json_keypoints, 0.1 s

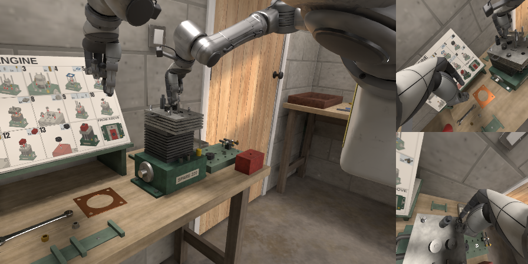R 696 -71 255, 0 2 -100, 89 -46 -1, 7, tips 16 35 134, 17 68 135, 7 49 70, -11 45 62. L 595 215 332, 0 0 -100, -96 26 0, 11, tips 15 -31 134, 17 -70 135, 7 -47 80, -11 -43 71. Base. Camera 42 512 422, 64 -71 -29, -73 -68 6
{"right": {"points": [696.1, -73.3, 374.5, 684.1, -64.9, 254.7, 708.4, -77.6, 254.5], "thumb": [16.0, 35.0, 133.6], "index": [16.6, 68.5, 135.3], "middle": [6.8, 48.7, 69.5], "ring": [-10.6, 45.4, 62.4]}, "left": {"points": [594.6, 215.2, 452.2, 580.0, 218.7, 332.2, 609.5, 210.6, 332.3], "thumb": [15.4, -31.5, 134.3], "index": [16.8, -69.5, 134.9], "middle": [6.7, -46.9, 79.8], "ring": [-10.8, -43.3, 71.2]}, "base": [0.0, 0.0, 0.000]}

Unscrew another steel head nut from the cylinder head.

{"right": {"points": [696.2, -70.2, 374.6, 688.0, -60.8, 254.5, 705.0, -79.8, 254.6], "thumb": [16.0, 35.8, 133.8], "index": [16.6, 65.9, 135.3], "middle": [6.8, 46.8, 80.2], "ring": [-10.6, 43.3, 71.5]}, "left": {"points": [594.8, 215.6, 451.7, 580.4, 219.0, 331.7, 609.5, 211.0, 331.7], "thumb": [15.0, -31.4, 134.3], "index": [16.6, -69.1, 134.8], "middle": [6.7, -46.9, 80.1], "ring": [-10.8, -43.3, 71.3]}, "base": [0.0, -0.1, 0.000]}
